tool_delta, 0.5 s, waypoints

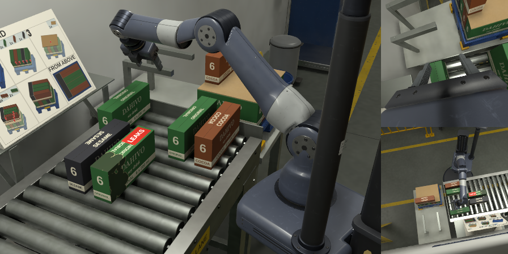R -139 633 1450, 26 81 52, 90 -1 -44, 72. Base. Camera 1699, 0 52 85, 100 0 0

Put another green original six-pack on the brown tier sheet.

R413454467500502499500 B500500500
